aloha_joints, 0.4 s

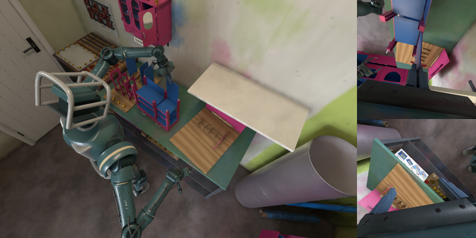R joints -49 53 44 135 59 -75 -54, 305 -420 170, 42 0 -91, -85 34 -39, 110. L joints 112 23 -98 68 123 -77 -35, 563 48 419, 8 -43 -90, 98 19 0, 3. Torso joints 492. Base. Camera 102 -559 1234, 34 38 -86, 78 -63 3
[1.961, 0.403, -1.713, 1.184, 2.154, -1.342, -0.615, 0.03, -0.850, 0.920, 0.767, 2.359, 1.032, -1.316, -0.940, 1.00, 0.492, 0.000, 0.000, 0.000]

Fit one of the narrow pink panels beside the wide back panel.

[1.840, 0.444, -1.763, 1.295, 2.073, -1.187, -0.606, 0.00, -0.850, 0.919, 0.767, 2.359, 1.032, -1.316, -0.940, 1.00, 0.491, 0.000, 0.000, 0.000]
